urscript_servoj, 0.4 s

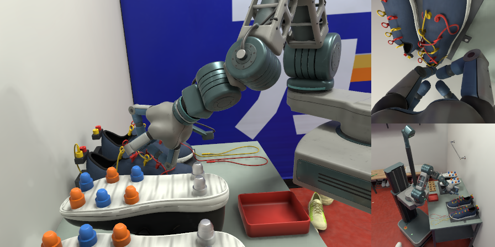R joints 4 -103 35 116 53 11 -26, 431 392 154, 76 24 -60, -28 96 3, 2, tips 0 0 158, 21 0 124, 0 20 125, -21 0 124. Torso joints 572. Base. Camera -122 708 433, 72 -60 -34, -66 -75 -7
servoj([0.0707, -1.7992, 0.6074, 2.0275, 0.9325, 0.1899, -0.4602])
rq_move(253)
set_thumb([0.000, 0.000, 0.158])
set_index([0.021, 0.000, 0.124])
set_middle([0.000, 0.020, 0.125])
set_ring([-0.021, 0.000, 0.124])
set_torso([0.572])
set_base([0.000, 0.000, 0.0000])

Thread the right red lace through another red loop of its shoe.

servoj([0.0702, -1.7986, 0.6075, 2.0271, 0.9326, 0.1907, -0.4611])
rq_move(236)
set_thumb([0.000, -0.023, 0.165])
set_index([0.020, 0.000, 0.125])
set_middle([0.000, 0.012, 0.128])
set_base([0.000, 0.000, 0.0001])
